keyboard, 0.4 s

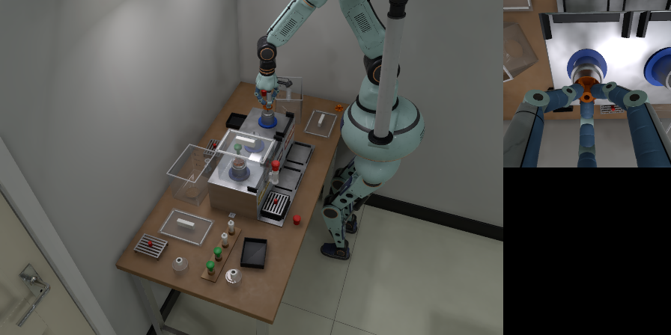R 45 1105 1428, 2 100 -1, -79 1 -61, 11, tips 0 -14 146, 12 7 145, -11 6 145. Base. Camera 2078, -1 72 69, 100 2 0

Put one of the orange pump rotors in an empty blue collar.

> f10 x11
